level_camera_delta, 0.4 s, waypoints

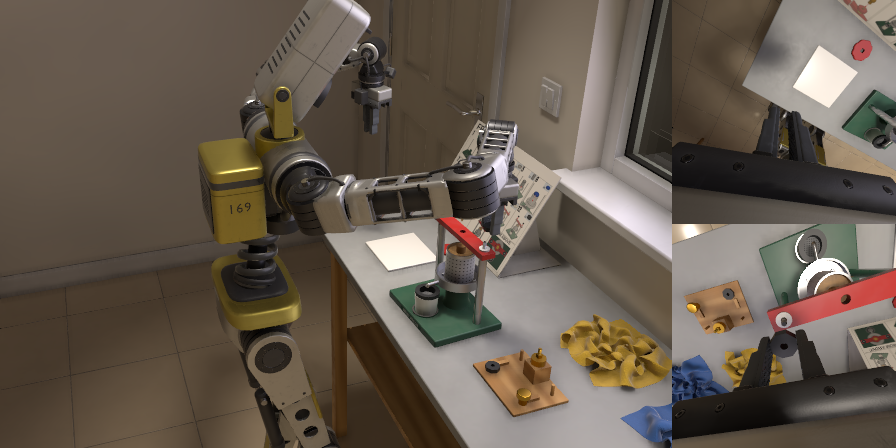R 330 797 1436, 0 100 0, -30 0 95, 29. L 88 752 1892, 0 100 0, 61 0 -79, 12. Base. Camera 1074, 0 48 88, 100 1 0

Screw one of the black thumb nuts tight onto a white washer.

R500502501501497500490 L500500499 B500500500
